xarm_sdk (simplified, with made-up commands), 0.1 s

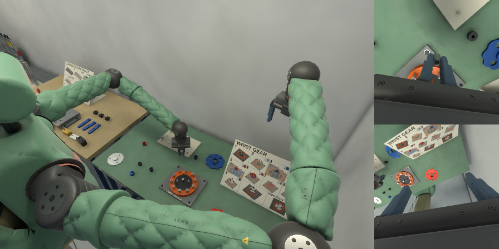R 780 -486 609, 0 0 -100, 0 -100 0, 110. L 688 12 117, 0 1 -100, 73 -68 -1, 15. Base. Camera 122 -678 1159, 50 55 -67, 73 -69 -3
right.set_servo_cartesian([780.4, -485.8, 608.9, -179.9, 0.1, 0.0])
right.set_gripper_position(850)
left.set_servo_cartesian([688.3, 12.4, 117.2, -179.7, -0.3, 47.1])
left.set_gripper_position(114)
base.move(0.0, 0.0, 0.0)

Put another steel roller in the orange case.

right.set_servo_cartesian([780.7, -486.1, 608.7, -179.9, 0.1, 0.0])
left.set_servo_cartesian([665.4, -38.8, 122.8, -179.7, -0.2, 47.1])
left.set_gripper_position(0)
base.move(0.0, -0.1, 0.0)
